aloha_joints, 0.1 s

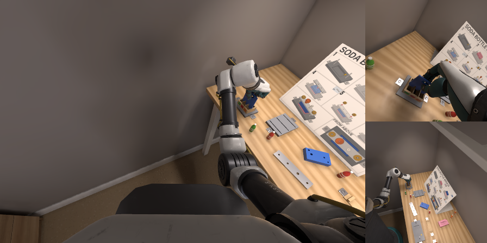R joints 30 -4 82 -41 -91 57, 551 -305 80, 4 -7 -100, 44 -90 8, 0, tips 15 41 124, 24 54 125, 7 53 125, -10 43 56, -22 42 51. Torso joints 425. Base. Camera 65 -2 615, 55 1 -84, 1 -100 0
[0.531, -0.071, 1.426, -0.709, -1.580, 0.998, 0.00, 0.015, 0.041, 0.124, 0.024, 0.054, 0.125, 0.007, 0.053, 0.125, -0.010, 0.043, 0.056, -0.022, 0.042, 0.051, 0.425, 0.000, 0.000, 0.000]

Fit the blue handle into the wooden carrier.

[0.528, -0.071, 1.423, -0.709, -1.574, 1.003, 0.00, 0.017, 0.055, 0.119, 0.023, 0.048, 0.123, 0.006, 0.045, 0.121, -0.010, 0.043, 0.056, -0.021, 0.041, 0.051, 0.425, 0.000, 0.000, 0.000]
